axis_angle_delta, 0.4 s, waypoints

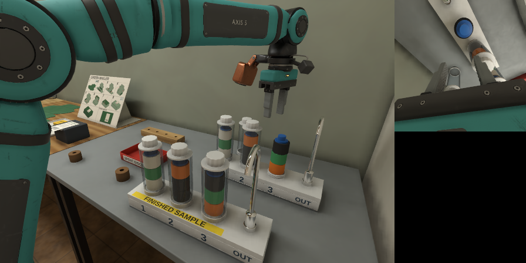R 694 -386 232, 0 0 -100, -87 49 0, 52. Camera 83 -430 396, 83 41 -37, 44 -90 -1

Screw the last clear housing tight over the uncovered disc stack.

position: 12.1 9.5 -2.9; rotation: 0.01 0.00 1.00 20.9
